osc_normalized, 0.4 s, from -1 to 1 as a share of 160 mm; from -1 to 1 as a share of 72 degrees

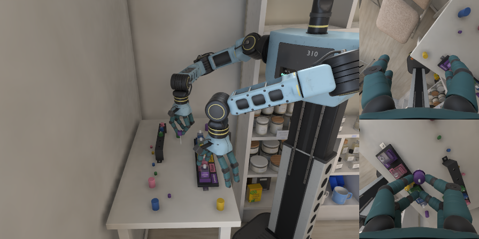R 416 -325 210, 0 -1 -100, 37 -93 0, 16, tips 18 -16 130, 19 17 131, -19 6 127, -19 -6 127. L 520 0 242, 0 0 -100, 0 -100 0, 112, tips 19 66 131, 19 -66 131, -19 -66 131, -19 66 131. Base. Camera 958 430 741, -51 -73 -46, -81 59 -4

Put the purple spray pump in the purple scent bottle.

[-0.038, 0.339, -0.102, -0.001, -0.002, 0.461, 0.97, 0.000, 0.000, 0.000, 0.000, 0.000, 0.000, 0.000, 0.000, 0.000, 0.000, 0.000, 0.000, 0.000, 0.000, 0.000, 0.000, 0.000, 0.000, -1.00, 0.000, 0.000, 0.000, 0.000, 0.000, 0.000, 0.000, 0.000, 0.000, 0.000, 0.000, 0.000, 0.000, 0.000, 0.000]
